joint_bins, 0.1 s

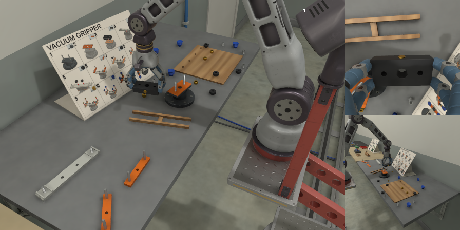R joints -3 22 110 0 48 -11, 797 29 103, 0 0 -100, 97 25 0, 94, tips 18 -56 147, 18 54 147, -18 54 147, -18 -56 147. Torso joints 379. Base. Camera 270 809 750, 36 -67 -65, -88 -47 0

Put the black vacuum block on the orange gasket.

132 122 131 128 131 85 160 128 128 128 128 128 128 128 128 128 128 128 128 128 128 128 128
